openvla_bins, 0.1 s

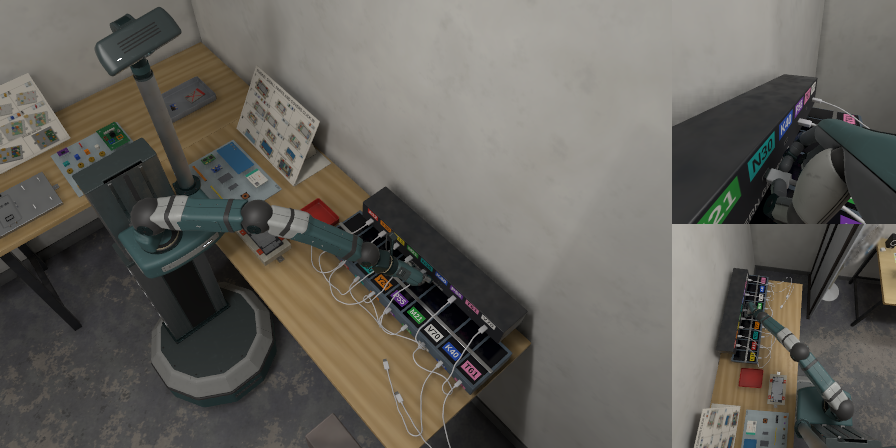R 284 165 1805, 50 8 86, 68 59 -44, 4, tips 19 33 107, 21 59 108, 6 46 63. Base. Camera 1703, -3 -57 -82

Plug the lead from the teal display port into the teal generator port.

128 128 128 128 128 128 17 128 125 129 128 131 129 128 128 128 128 128 128
